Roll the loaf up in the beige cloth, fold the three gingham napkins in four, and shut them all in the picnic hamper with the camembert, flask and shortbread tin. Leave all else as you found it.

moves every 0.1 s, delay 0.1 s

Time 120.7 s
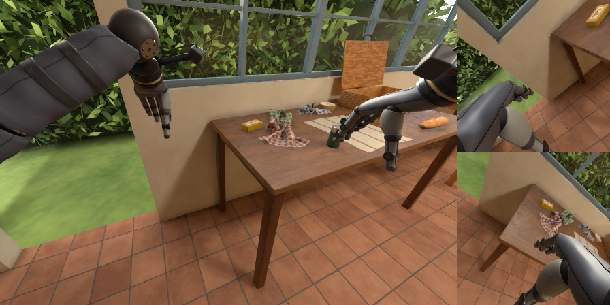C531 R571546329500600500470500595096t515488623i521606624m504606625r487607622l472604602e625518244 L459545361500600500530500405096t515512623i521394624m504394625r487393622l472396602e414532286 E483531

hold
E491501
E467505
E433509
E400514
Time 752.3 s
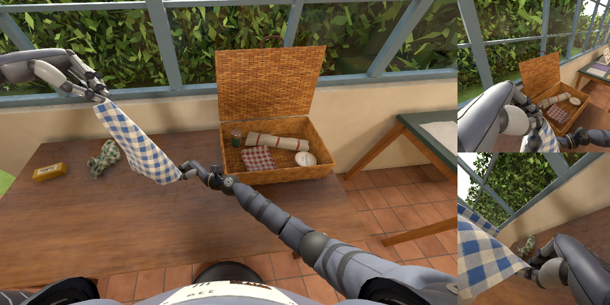C552 R449642334405518475475500597000t515540625i522550625m504548626r488547622l472549609e560628269 L433555331566575492469517407000t515461625i522449626m504449626r488453622l472451610e363550244 E500552

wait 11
Le499502500
hold
Le499501500
Le499500500
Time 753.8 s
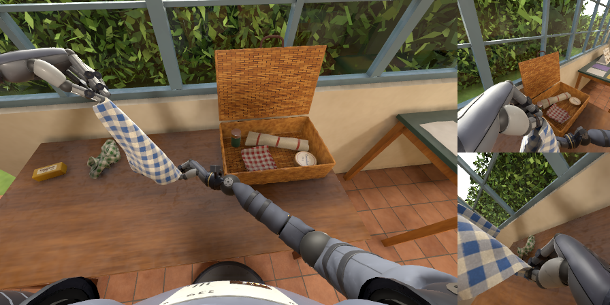C552 R449642334405518475475500597000t515540625i522550625m504548626r488547622l472549609e560628269 L433554331565575492469517407000t515461625i522449626m504449626r488453622l472451610e363550244 E500552

Le499500500
Le499501500
Le499501500
Le499501500
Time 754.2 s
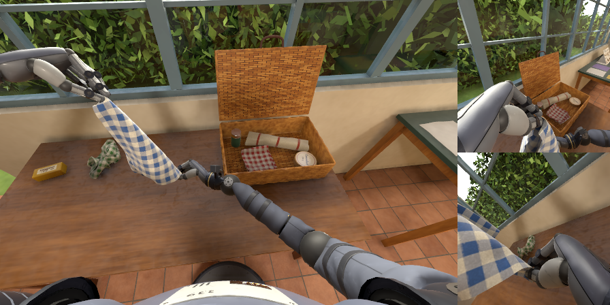C552 R449642334405518475475500597000t515540625i522550625m504548626r488547622l472549609e560628269 L433554331566575492469517407000t515461625i522449626m504449626r488453622l472451610e363550244 E500552

Le499500500
Le499500500
R501500500 L500500499e499500499
R507499501501500499500 L498503499e499500496
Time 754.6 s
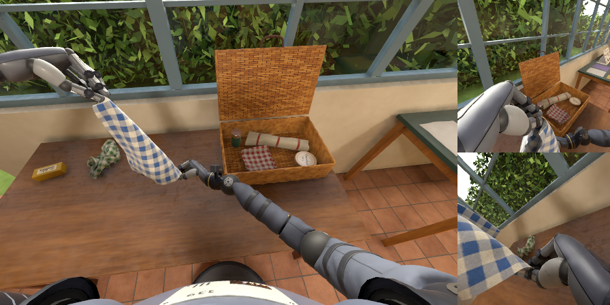C552 R449642334405518475475500597000t515540625i522550625m504548626r488547622l472549609e560627269 L433554331565575492469517407000t515461625i522449626m504449626r488453622l472451610e363550244 E500552

R515497502501500498500 L496506500499499498500e499499494
R520495503501500497500 L494508500498499497500e499499492
R523493503502500496500 L494509499498499497500e499499492
R524491503502500495500 L493510499499499497500e500499491
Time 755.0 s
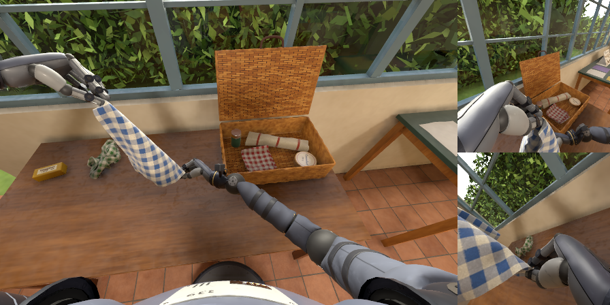C552 R454641335405521476475499597000t515540625i522550625m504548626r488547622l472549609e566627270 L432557331567573492470517406000t515461625i522449626m504449626r488453622l472451610e363550242 E500552

R525489503502500495500 L492512499498498497500e500497491
R526487504502500494500 L490513499498498496500e500496491
R526485504502500494500 L489514499498498496500
R526482503502500494500 L489515499497498496500
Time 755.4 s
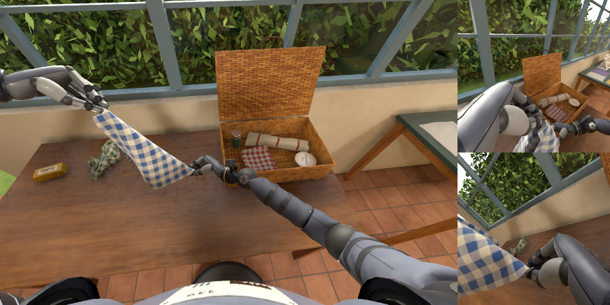C552 R465638336407529477475498597000t515540625i523550626m504548626r488547622l472549609e577623272 L428562330571570491473516405000t515461625i522449626m504449626r488453622l472451610e363550238 E500552

R525479503503500493500 L489515499497498495500
R523476503503499493500 L488516499497498495500
R520474503503499493500 L488517499498498495500
R518473503503500493500 L487517499497498495500
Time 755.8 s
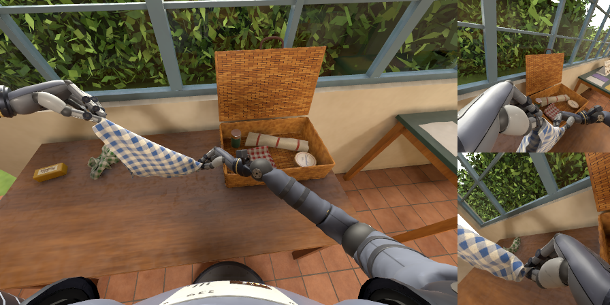C552 R476630338411539478475497597000t515540625i523550626m504548626r488547622l472549609e586620273 L424569330576564491477514404000t515461625i522449626m504449626r488453622l472451610e363550234 E500552

R515471503503500492500 L487517499497498495500
R512468502503500492500 L487518499497498495500
R509467501503500492500 L487518499497498494500
R507467501503500492500 L487518499497498494500
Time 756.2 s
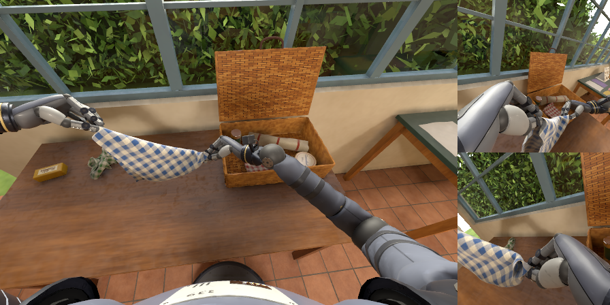C552 R483618339416550480475496597000t515540625i523550626m504548626r488547622l472549609e591616276 L418576330581558491481511403000t515461625i522449626m504449626r488453622l472451610e363549233 E500552

R503466501503499492500 L487518499497498495500
R499466500503499493500 L487518499497498495500
R496466500503500493500 L488518499497498495500e500503501
R493466499503500492500 L488518499497498495500e500511500
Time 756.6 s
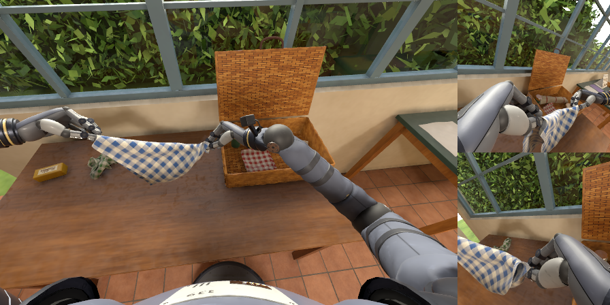C552 R485605339421559482474494596000t515540625i523550626m504548626r488547622l472549609e591611284 L413583329585551491484509402000t515461625i522449626m504449626r488453622l472451610e363550232 E500552

R491466499503500492500 L488516499497498495500
R488468498503500493500 L488515500498498495500
R486469498503500493500e483476527 L489517499497498495500
R484471498502500493500 L489517499497498495500e501516499
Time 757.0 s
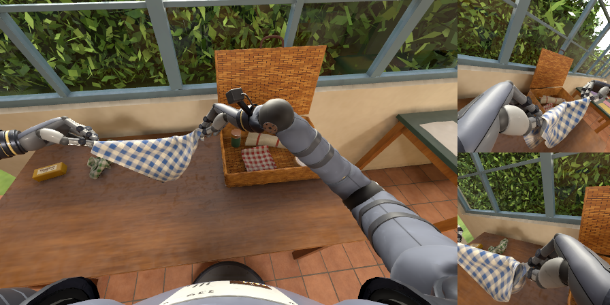C552 R481589339429569486473493596000t515541625i523550626m504548626r488547622l472549609e585602296 L408589329590543492488506401000t515461625i522449626m504449626r488453622l472451610e363554232 E500552

R483473498502500494500 L490516498497498495500e502519499
R482475497502500494500 L490514499498498496500e501512498
R481477497502500494500 L491513499498498497500e501507496
R482480497502500495500 L492512499498499497500e501507493
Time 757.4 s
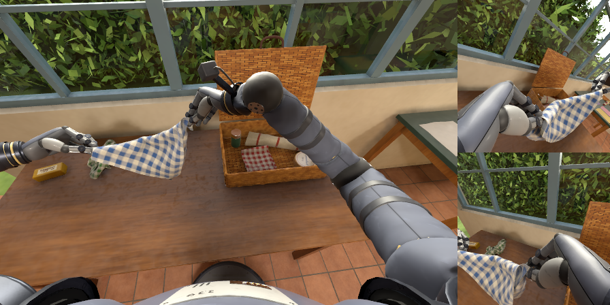C552 R474577338436576488473492596000t515541625i523550626m504548626r488547622l472549609e576592306 L403596329593536493491503400000t515461625i522449626m504449626r488453622l472451610e363561232 E500552

R483482498502500496500e480480511 L493510499498499496500e501510504
R484484498502500497500 L495508500499499496500
R487487498501500497500 L496507501
R492493498e492488497 L497504500500500498500
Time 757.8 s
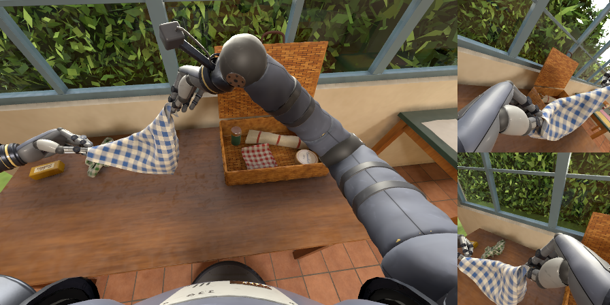C552 R467565337442581490472491596000t515541625i523550626m504548626r488547622l472549609e566579314 L400595328594532494494500400000t515461625i522449626m504449626r488453622l472451610e364562231 E500552

Re501491493
R502500500501500500500e503496490
Re501499490
Re501499490
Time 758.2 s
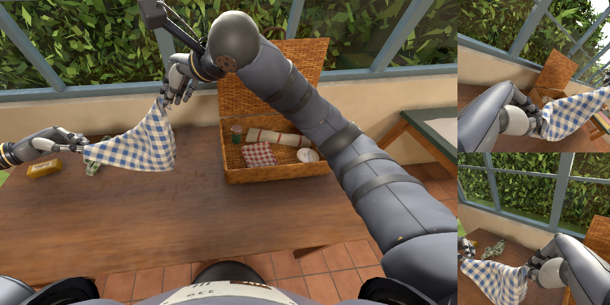C552 R465561337443582491472491596000t515541625i523550626m504548626r488547622l472549609e564574315 L400594328595531494494500400000t515461625i522449626m504449626r488453622l472451610e364563231 E500552

Re500498490
Re500498490
Re500498490
Re500498490
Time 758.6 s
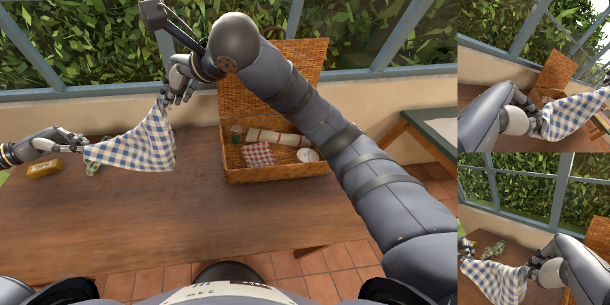C552 R465561337443582491472491596000t515541625i523550626m504548626r488547622l472549609e564574315 L400594328595531494494500400000t515461625i522449626m504449626r488453622l472451610e364562231 E500552

L501499500500500500500
hold
L500500500
hold
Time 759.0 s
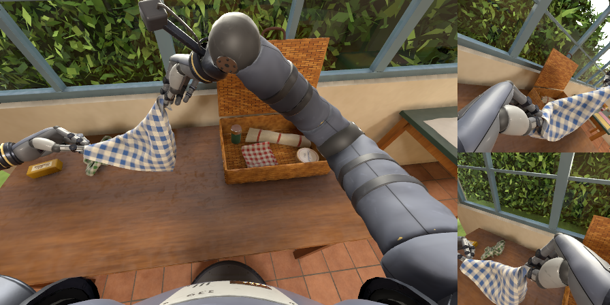C552 R465561337443582491472491596000t515541625i523550626m504548626r488547622l472549609e564574315 L400593328595531494494500400000t515461625i522449626m504449626r488453622l472451610e363562231 E500552

hold
hold
hold
hold
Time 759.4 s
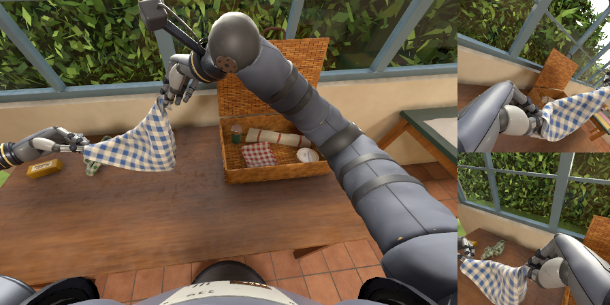C552 R465561337443582491472491596000t515541625i523550626m504548626r488547622l472549609e564574315 L400594328595531494494500400000t515461625i522449626m504449626r488453622l472451610e364562231 E500552

hold
hold
Lt502479492
R499500500 Lt501488495i499504498m500499499r499493501l499494501
R497499499499501502500 Lt500506499i500487502m500488500r499481501l498483501
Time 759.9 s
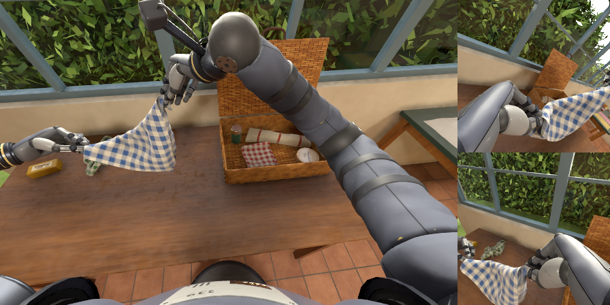C552 R465561337443582491472491596000t515541625i523550626m504548626r488547622l472549609e564574315 L400594328595531494494500400000t515461625i522449626m504449626r488453622l472451610e364562231 E500552

R495499498499501503500 Lt500518499i499479500m500483500r499477501l500476500
R494499498499501504500 Lt500520499i499477500m500480500r500479500l501482499
R493500498499501504500 Lt500514500i500485498r501489499
R493499498499502504500 Li500493499l501495499
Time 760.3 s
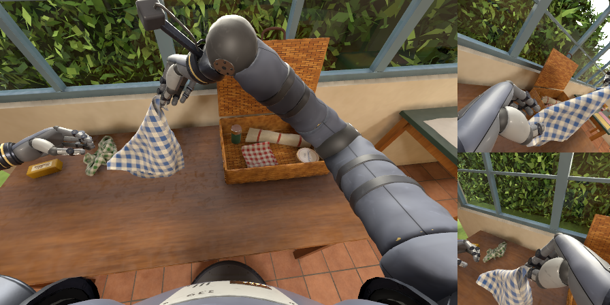C552 R463560336440579491473491596000t515541625i523550626m504548626r488547622l472549609e563575315 L400594328595531494494500400028t515476624i521432627m504432625r486430623l471429610e364562231 E500552

R493499498499502503500
R493499498499502503500
R493500498499502504500
R493500498499501504500
